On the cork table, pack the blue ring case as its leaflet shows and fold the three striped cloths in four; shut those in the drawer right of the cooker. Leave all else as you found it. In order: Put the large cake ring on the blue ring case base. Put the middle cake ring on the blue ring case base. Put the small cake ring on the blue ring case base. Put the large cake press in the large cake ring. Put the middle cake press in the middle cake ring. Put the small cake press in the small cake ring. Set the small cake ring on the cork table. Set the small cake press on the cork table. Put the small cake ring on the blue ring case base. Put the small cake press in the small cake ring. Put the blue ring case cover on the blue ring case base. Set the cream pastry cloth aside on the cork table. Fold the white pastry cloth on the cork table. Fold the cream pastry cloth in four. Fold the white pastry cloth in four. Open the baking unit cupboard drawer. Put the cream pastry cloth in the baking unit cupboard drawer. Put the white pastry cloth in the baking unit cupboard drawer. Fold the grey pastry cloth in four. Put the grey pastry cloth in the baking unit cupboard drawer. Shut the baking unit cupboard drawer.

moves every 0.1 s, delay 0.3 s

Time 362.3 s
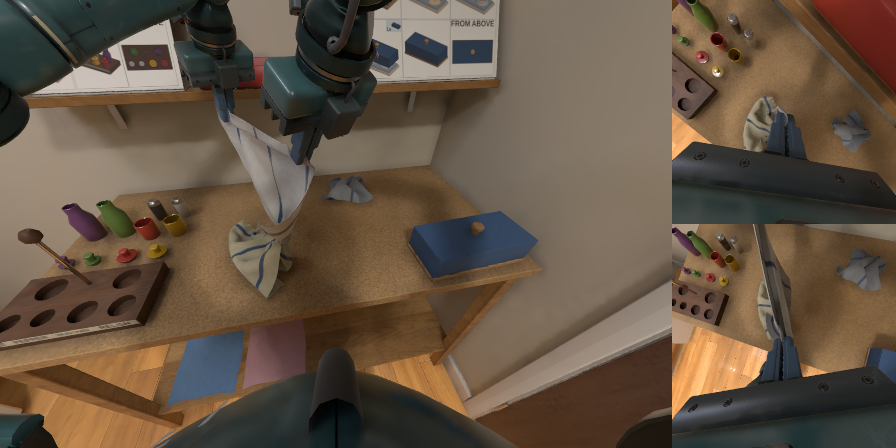C542 R487536327466586538575500566002e578484283 L443537375475593528575500566002e418509299 E500541

R485500506499495499500 L472501500501494500500 B489502476
R485500505499495499500 L472501499501494500500 B489502475
R484500504500495499500 L471501498500494501500 B490503475
R484500505500495500500 L472502498500494501500 B490502476
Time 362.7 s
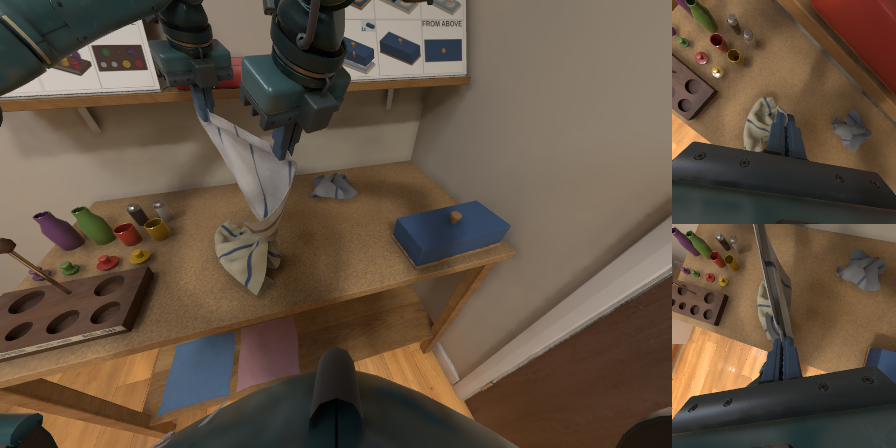C542 R480536330464586536570500572002e572486287 L432537375473593526570500571002e413509298 E500541

R485501505499495500500e486504505 L473502498501494500500 B490502477
R485500504499495499500 L474501497501495500500 B490502478
R486500503499496499500 L475500497500495501500e492498494 B490502478
R486501503499496499500 L475502497500495501500 B491502479
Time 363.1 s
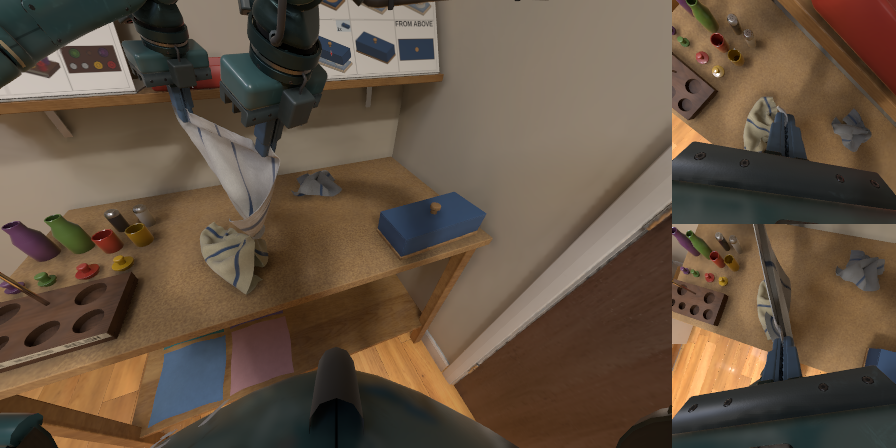C542 R472536333461586533564500577002e565489290 L420537374472593524564500577002e408511295 E500541

R488500503500496499500 L478501497501495501500 B492502480
R488500502500496499500 L478501497501495500500 B492502481
R488500502499496499500 L479501497500496500500 B492502482
R490500501499497499500 L481501497500496500500 B493501484
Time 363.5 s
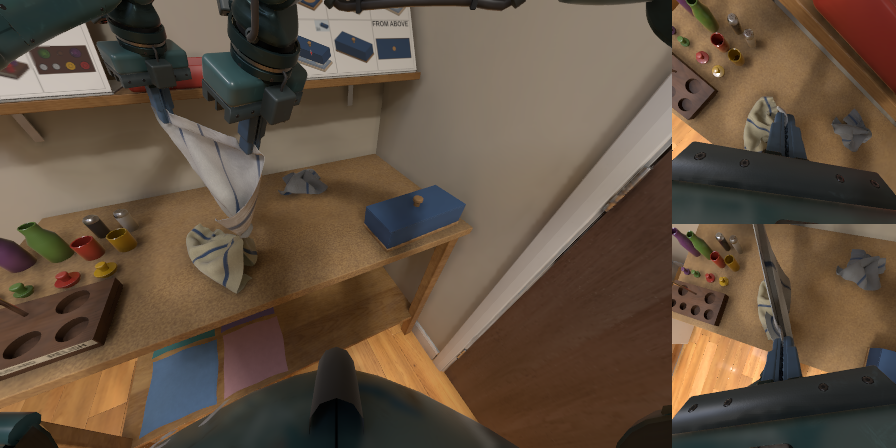C542 R465536335459586530559500581002e559492293 L411537373470593522559500581002e404510293 E500541

R491500501499497499500 L482501497500496501500 B494501485
R492501501 L484501497501497501500 B494501487
R493501501500498499500 L485501497501497501500 B495501488
R494500500500498499500 L486501497501497500500 B495501490
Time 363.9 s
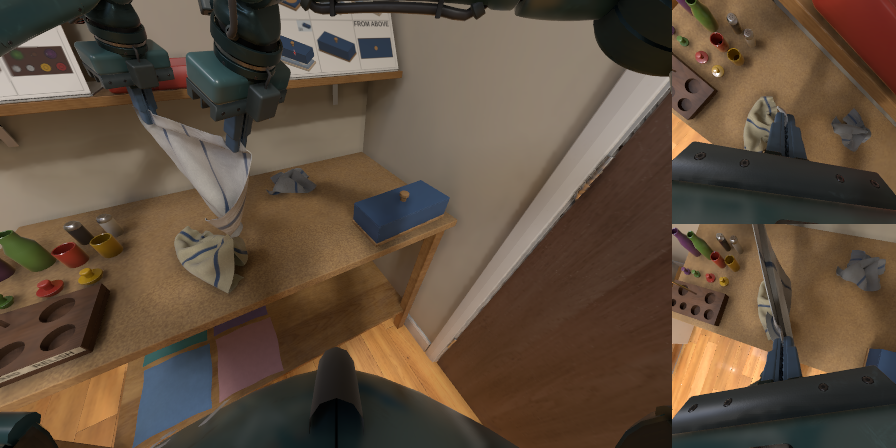C542 R460536336457586528554500584002e554494294 L404537371469593520555500584002e402511292 E500541

R496500501499498499500 L488501498 B496501491
R497500501499498499500 L490501499500498501500 B497501493
R498500499 L492501499500498501500 B498500495
R499500499 L494502500 B498500497
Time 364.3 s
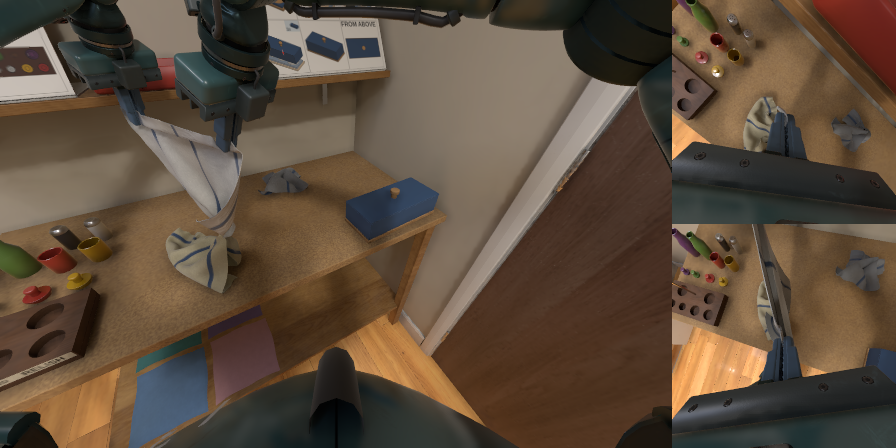C542 R457536336456586527552500585002e552495296 L400537370468593520552500585002e400511290 E500541

hold
L495501500
hold
hold
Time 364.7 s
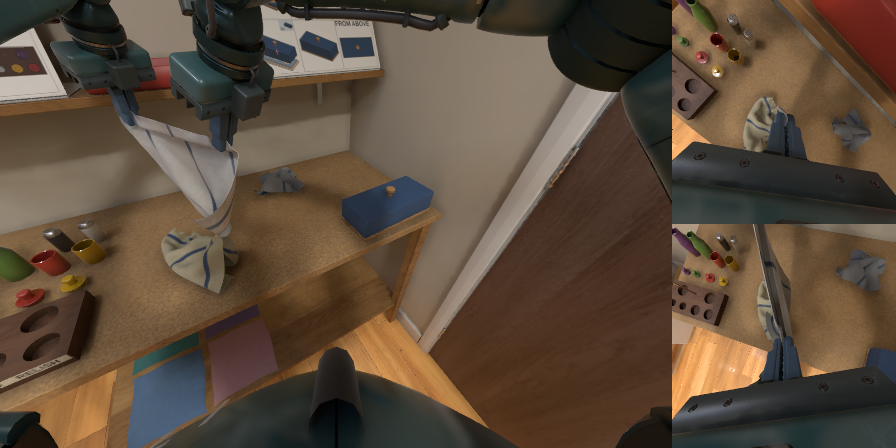C542 R455536337456586526550500586002e550496296 L398537369468593519551500586002e399512290 E500541

L497501500
hold
hold
R500500500500500500500 L500500500500500500500
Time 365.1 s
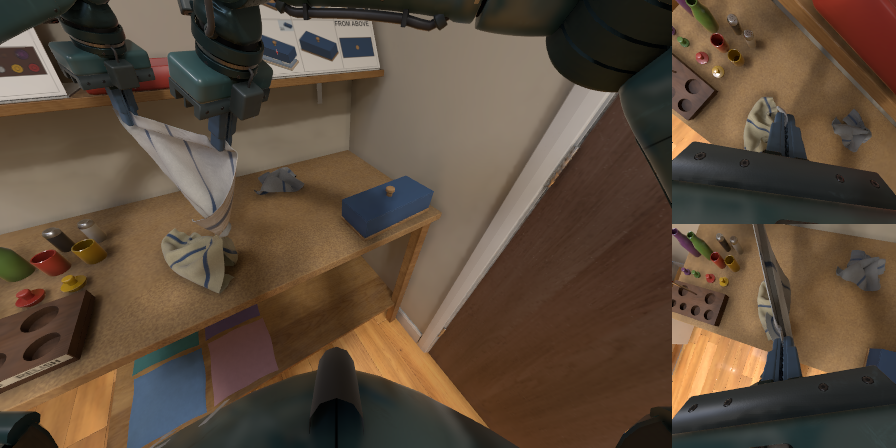C542 R455536337456586526550500586002e550496296 L398537369468593519551500586002e399512290 E500541

E508500
E530500
E557500
E572500
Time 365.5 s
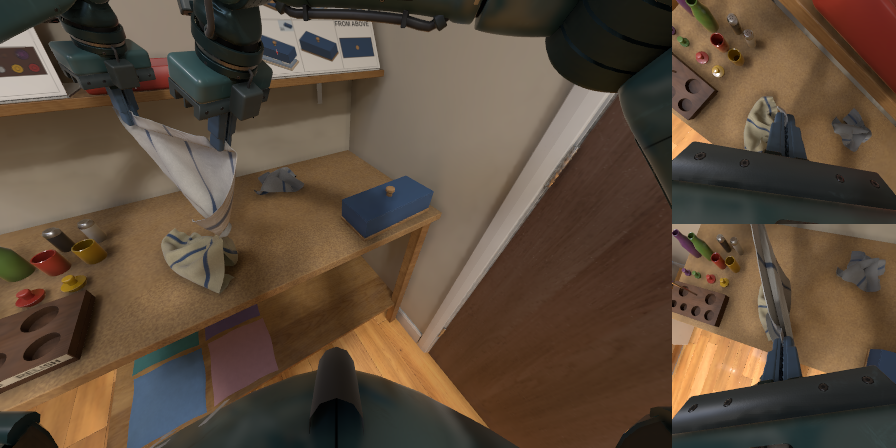C542 R455536337455586526550500586002e550496296 L398537369468593519551500586002e399512290 E500541

E566500
hold
hold
hold
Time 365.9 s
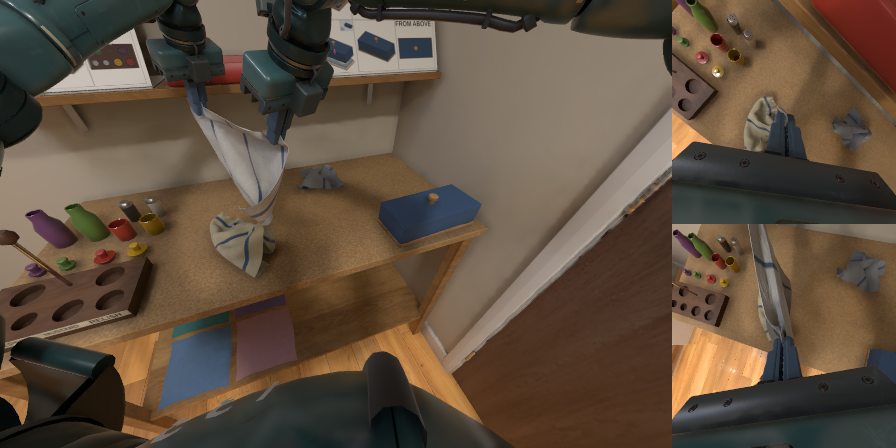C542 R484536345463586536571500571002e566496281 L437537391474593527571500570002e418512314 E515541

hold
hold
hold
hold
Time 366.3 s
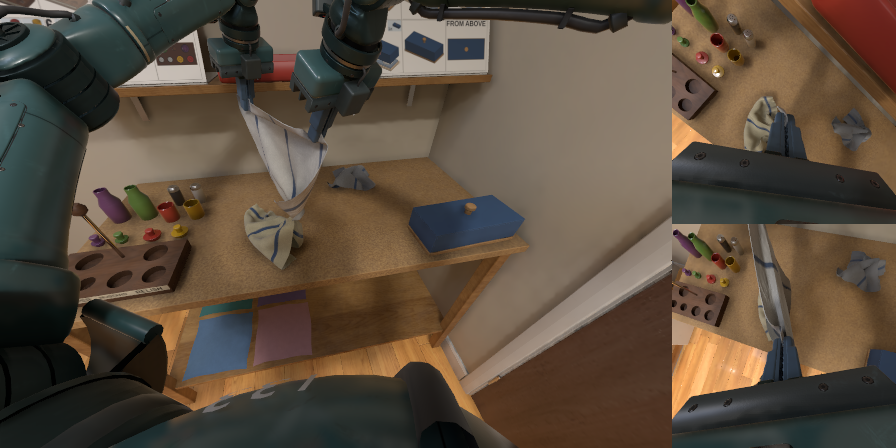C542 R492536346466586539576500566002e569496277 L449537395476593528576500565002e425512320 E519541

R503498496500502500500 L506499500500502500500
R506496493500505500500 L513497500500504500500
R507494492501506500500 L516496499500505500500
R506495492501506500500 L517497499500506500500
R506495492501505500500 L517497499500506500500
R506495492500505500500 L517497499500506500500
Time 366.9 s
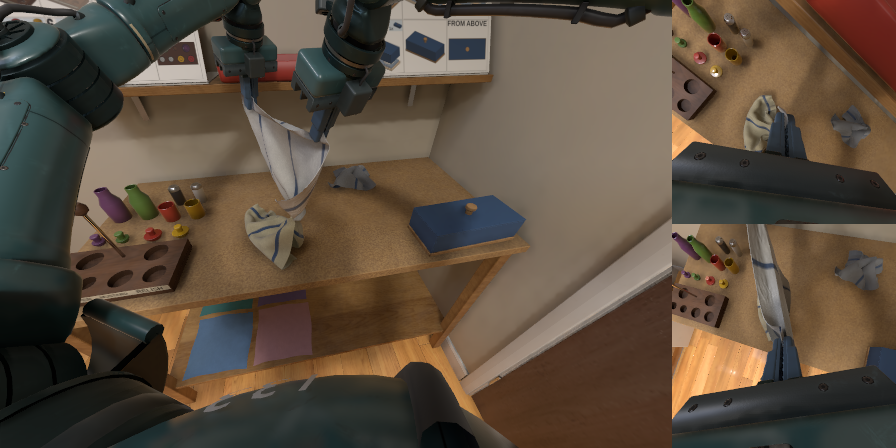C542 R493536345467585540578500563002e570494275 L452536395477593529578500562002e426511320 E519541

R506495492501506501500 L518496499500506500500
R506495492501506501500 L517496499500506500500
R506495492501506501500 L517496499500506500500
R505495492501505500500 L518496499500506500500
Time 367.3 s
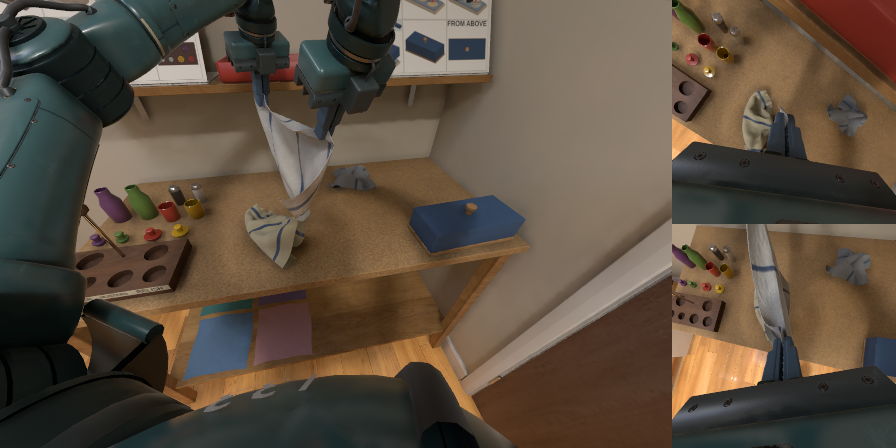C542 R496533342470585544582499557002e573491272 L459534394479593531583500555002e429510321 E519541

R505495493501505500500 L518495499500506500500
R506495493501506500500 L518495499501506500500
R506495493501506501500 L517495499501505499500
R505495492501506501500 L517496499500506500500
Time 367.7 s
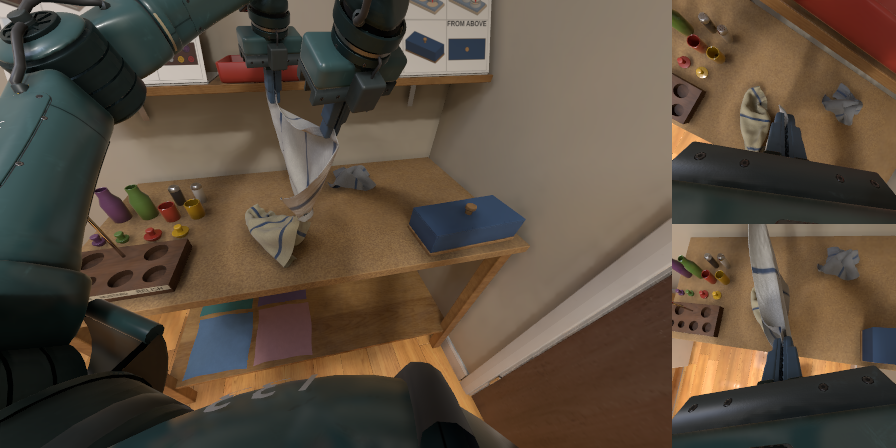C542 R498531338473583548587499550002e575487268 L467533394482593533588501548002e433509321 E519541

R506496492501505500500 L517496499500506500500e510494499
R506496493501505500500 L518496499500506500500
R505495493501506501500 L517495499500506500500
R505495492501506501500 L517495499500506500500
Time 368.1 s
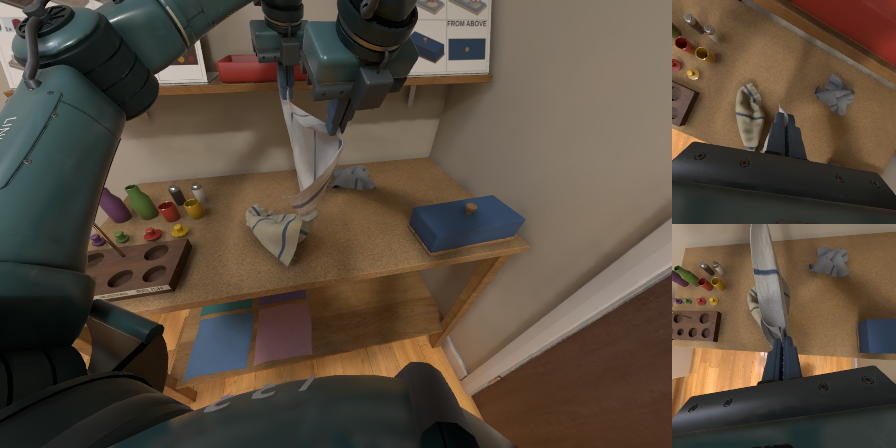C542 R501529335477582552591499541002e576483263 L475530393485593534592500539002e439508321 E519541

R506495492501506500500e500491487 L517495499500506500500
R506495492501505500500e500491488 L518496499500506500500
R505495492501505501500e500492489 L517496499500505500500
R505495492501506501500 L517496499500506500500
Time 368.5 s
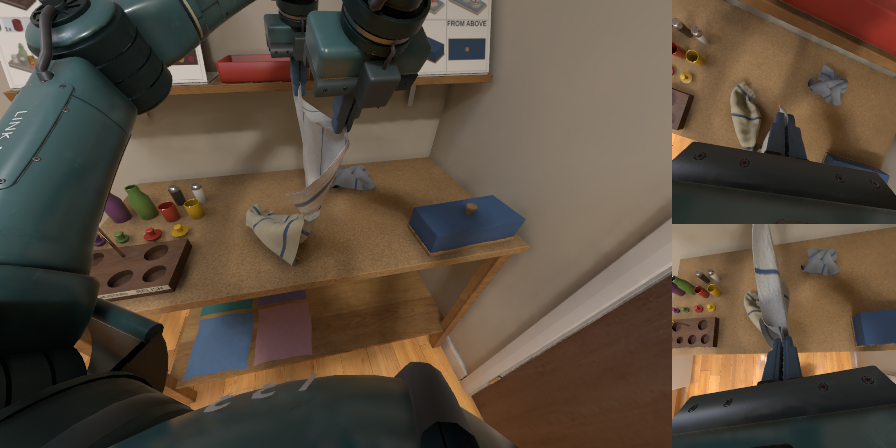C542 R503527332480581555594499535002e577481260 L482528393488593536595500532002e443507321 E519541

R505496493501506500500 L515496499501506500500
R505496494500505500500 L513496500501505500500
R504497495500503500500 L509498500501503500500
L506499501
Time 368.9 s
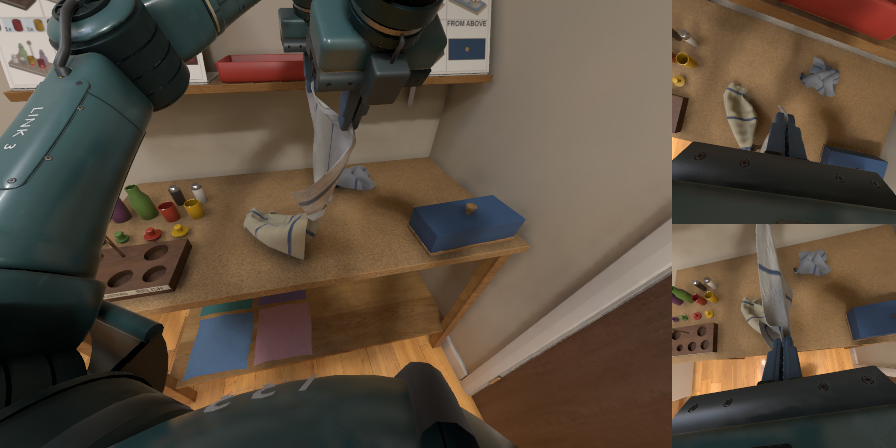C542 R505525329484580558596500527002e577477255 L489527392491593536597500525002e448506321 E519541

R501499498
R500500498 L500500501500500500500
hold
hold
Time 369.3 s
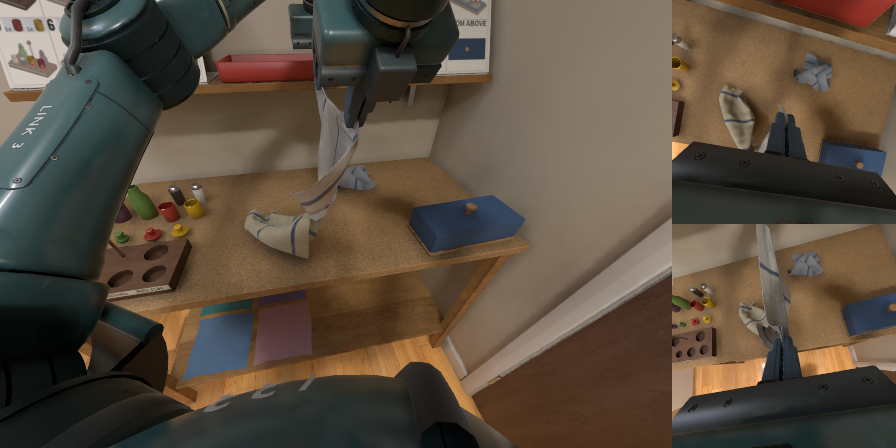C542 R507524328487579560597500522002e577476252 L494525392492593537598500520002e451505321 E519541

L499500502
hold
hold
hold
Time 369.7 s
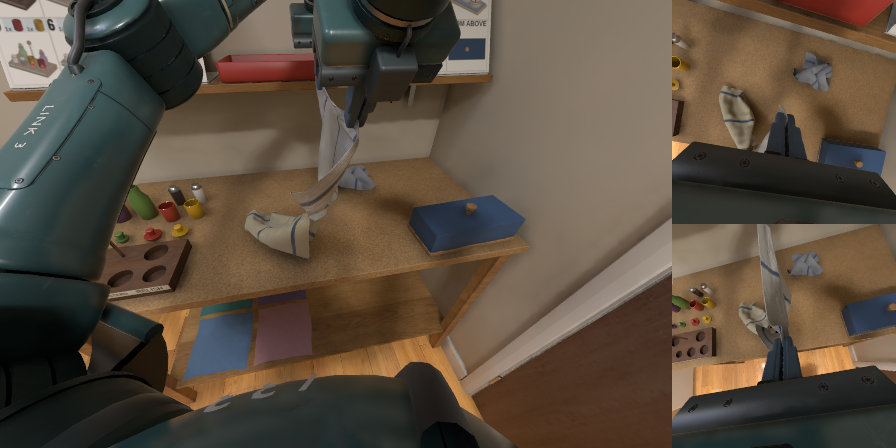C542 R507524327487579560597500522002e577476252 L494525392493593536598500519002e452505321 E519541

hold
hold
hold
hold
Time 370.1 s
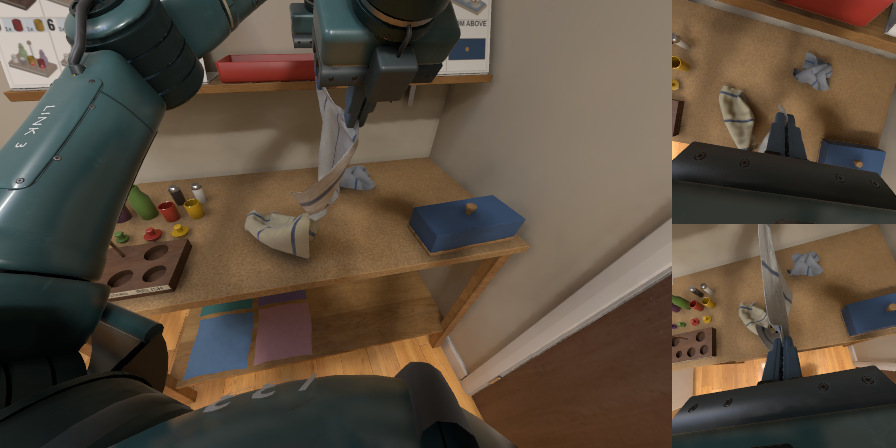C542 R507524327487579560597500522002e577476252 L494525392493593536598500519002e452505321 E519541

hold
hold
R492498498 L491497500
R485495496 L484495498
R481493495 L479493497
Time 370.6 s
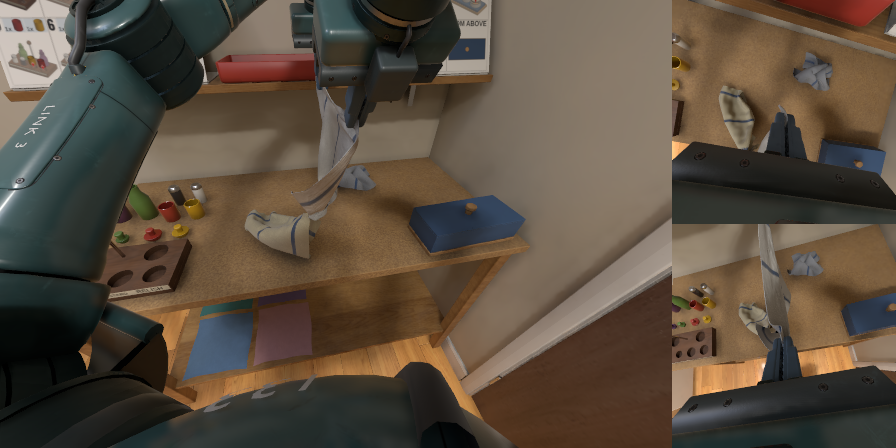C542 R507524327487579560597500522002e577476252 L494525392493593536598500519002e452505321 E519541

R481493495 L480493497
R482493496 L481492498
R481493496 L480493498501500500500
R481493495 L480493497
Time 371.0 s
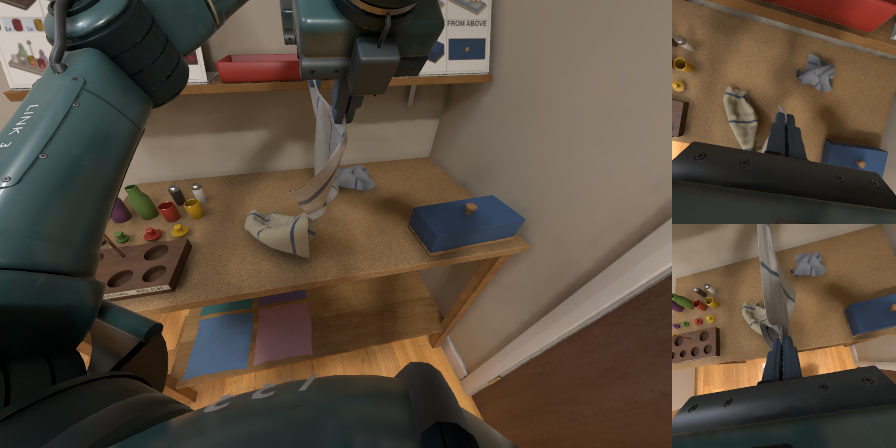C542 R501522326487579560597499522002e572475253 L488523390493593536598500519002e445505320 E519541

R481493495 L480493497
R481493495 L480493497
R481493496 L480493497e485496496
R481493496 L480493497e485496495
